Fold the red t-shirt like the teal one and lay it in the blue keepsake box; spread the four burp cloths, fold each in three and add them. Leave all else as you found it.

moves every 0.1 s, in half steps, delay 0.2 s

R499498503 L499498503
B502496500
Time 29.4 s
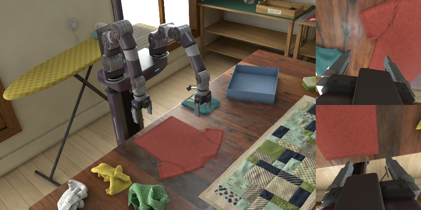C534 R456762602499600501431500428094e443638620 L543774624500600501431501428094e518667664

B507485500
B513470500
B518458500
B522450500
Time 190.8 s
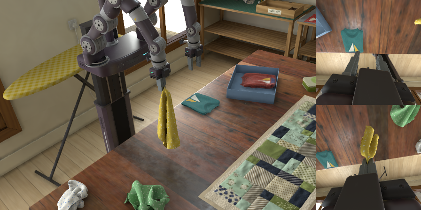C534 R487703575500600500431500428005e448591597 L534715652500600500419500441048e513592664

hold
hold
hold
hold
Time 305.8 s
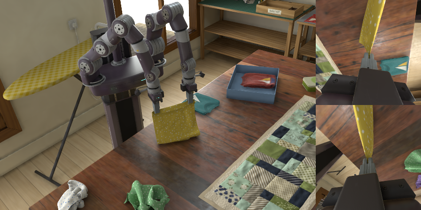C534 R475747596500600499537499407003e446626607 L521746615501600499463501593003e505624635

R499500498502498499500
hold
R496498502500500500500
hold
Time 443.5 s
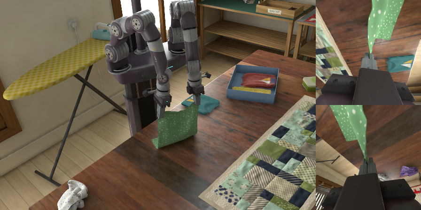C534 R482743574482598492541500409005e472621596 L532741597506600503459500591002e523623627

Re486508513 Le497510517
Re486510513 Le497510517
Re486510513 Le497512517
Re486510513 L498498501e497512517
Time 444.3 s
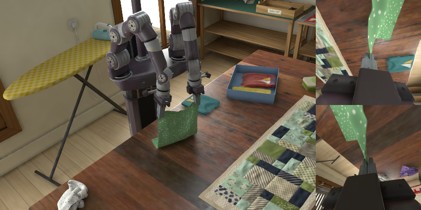C534 R482743574483598492541500409005e466625601 L532741597506600503459500591002e521627634

Re491510509 Le499510512
Re491510509 Le499510512
R497500503e491510509 Le499510512
Re491510509 Le498510510
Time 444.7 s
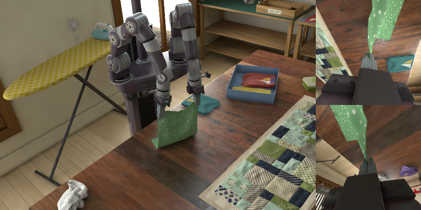C534 R482743574483598492541500409005e463627603 L532741597506600503459500591002e521629637

Re493510508 L499500503e498510510
Re494510507 Le498510510
R498500501e494510507 Le499510507
Re494510505 Le499508507
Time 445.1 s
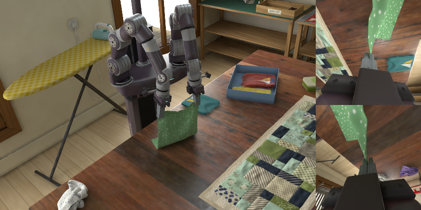C534 R482743574483598492541500409005e461629605 L532741597506600503459500591002e520631639

Re495506504 Le498506505
hold
Re500500500 Le500502500
hold
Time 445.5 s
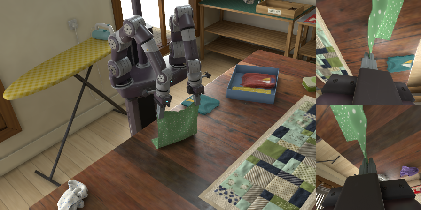C534 R482743574483598492541500409005e460630606 L532741597506600503459500591002e520632640

hold
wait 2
R505516491501500497500 L504516489
R508532479 L510534478
R510540469500500496500 L514542472
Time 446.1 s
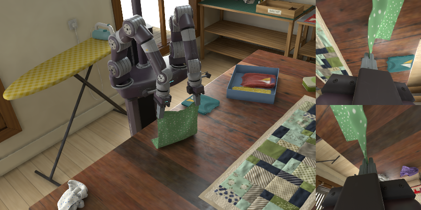C534 R482743574483598492541500409005e461631605 L532742597506600503459500591002e521633639

R512540468500500496500 L515540469498500501500
R511538471502500495500 L514538472
R509536472502500495500 L512538473498500501500
R511536471499500494500 L512538473498500501500
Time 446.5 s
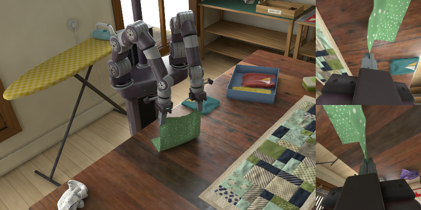C534 R484752567485599494541501409005e465638598 L535750590506600503459500591002e523640630

R511536471500500496500 L514538472
R513536470500500496500 L515536469498500501500
R514536467500500496500 L514536467
R513536466500500496500 L514536467499500503500
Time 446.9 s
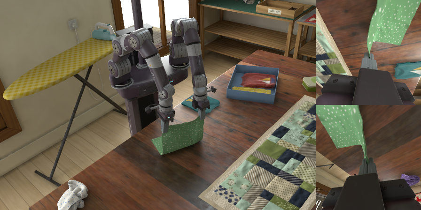C534 R487760561488599496541501409005e468645591 L538759584505600503459500591002e526648623

R513536466500498496500 L514536467
R516536467500500496500 L516536467496500502500
R516536467500500496500 L516536467
R516534467500500496500 L516536467498498501500
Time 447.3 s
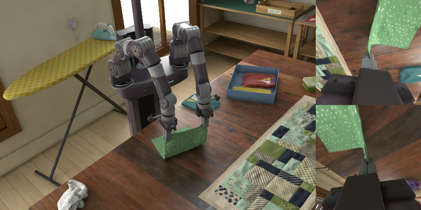C534 R490768554491600496541500409005e471653584 L541767577503600503459499591002e529656616

R513534466500500496500 L515536469499498503500
R513536466 L515536469
R514536467501500497500 L515536469
R515536469500500496500 L515536469498500501500
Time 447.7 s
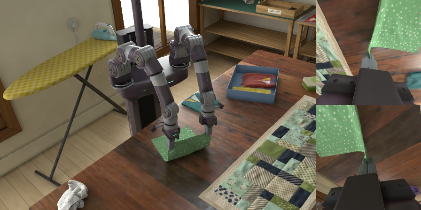C534 R493775547494600497541500409005e472659580 L545774570502600502458499591002e531663612

R513536470500500496500 L515538469
R512538468500500496500 L513538470
R512538468500500496500 L513538470498500501500
R513538470500500496500 L513538470
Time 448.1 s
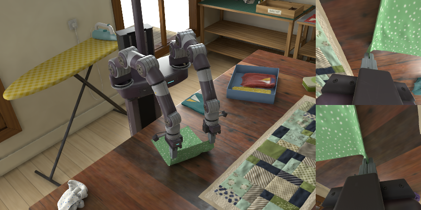C534 R496784539496600499541501409005e473672573 L548783562501600501459499591002e534676607

R514536472500500496500 L512538473498500501500
R511534475500500496500 L511536475
R510532478 L510532478498500501500
R509530481 L509530481
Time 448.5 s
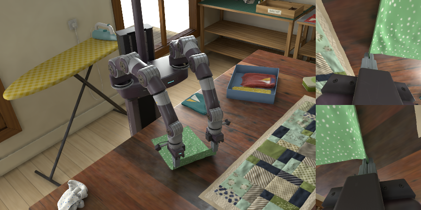C534 R499793533499600500541500409005e474682570 L551791556500600501459499591002e536688604

R509526481 L508528483
R506524484 L507524486
R505522487 L508522488
R504522489 L506522489
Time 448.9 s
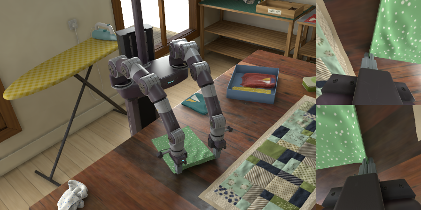C534 R501799528499600500541500409005e474692568 L553798551500600501459499591002e537698602

R504520489 L505520491
L502510495
R500502500
hold
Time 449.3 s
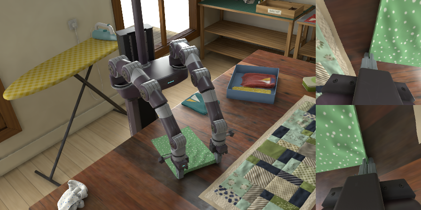C534 R502804526499600500541500409005e474698568 L554803549500600500459500591002e537705602

hold
R500498496502500499510 L502500499500500500510
R502500490502500499515 L506502493500500500518
R502502490 L506502493
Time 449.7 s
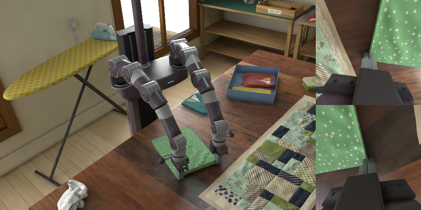C534 R502804526500600500541500409005e474698568 L554803548500600500459500591002e537705602

R505500491498500501510 L505498491500500500510
R504498494 L503498492
R505498496 L500496496
R504490498 L498490496e500494496
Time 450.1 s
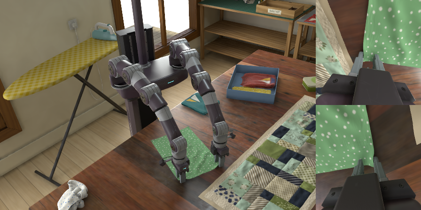C534 R504804523499600500541500409030e474702568 L556803546500600500459500591030e537710602

R504482500499500498505 L497482497498500501505
R504478505 L494478501500500500500
R502476510500500500505 L491476504500500500505
R500480520 L483480512
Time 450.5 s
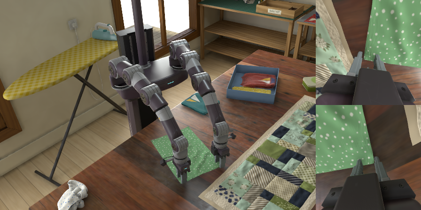C534 R505803522500600499541499409035e474700567 L556801545500600500459500591035e537707601

R501480522 L482480514
R501486517 L488486512
L494492507
hold
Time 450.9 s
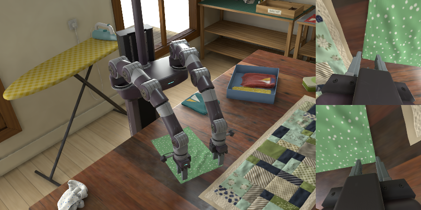C534 R505799525500600500541500409040e475694568 L553798546500600500459500591040e536700601

hold
hold
hold
hold
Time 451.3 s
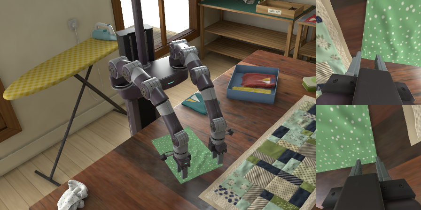C534 R505799526500600500541500409040e475694568 L553797547500600500459500591040e536700601

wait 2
R496506500500498500500 L498506505
R496514500 L498514510
R496518500 L499518507
R496516502 L500516504499498498500
R499516503 L499514503
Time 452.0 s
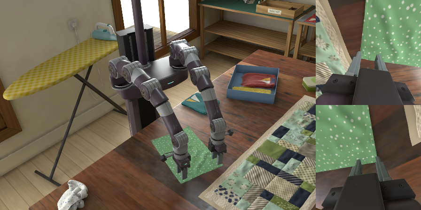C534 R505801525500600500542500409040e475697568 L552799548500600500459500591040e536701601

R500516504 L499514503
R499514503 L499514503
R498514501 L499516503
hold
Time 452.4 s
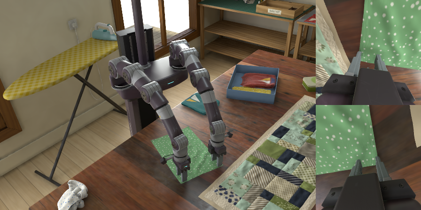C534 R505804525500600500542500409040e475701568 L552803547500600500458500591040e536705601

R499502503
hold
hold
R501502502
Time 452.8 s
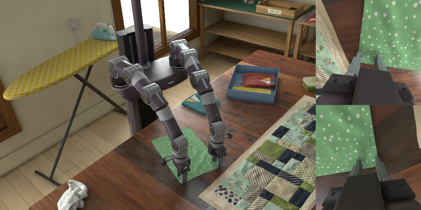C534 R504806525500600500542500409040e475702568 L552804547501600500458500591040e536706601

R501504502
hold
R499504503
hold
hold
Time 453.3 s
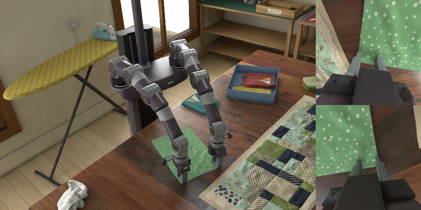C534 R504806525499600500542500409040e475702568 L552804547501600500458500591040e536706601

R498504505500500500496 L497506508498500501496
R495504509499500498490 L496506511498500501490
R494504511 L494506511
R495506509500500500497 L496506511501500502497
R496506511 L496506511
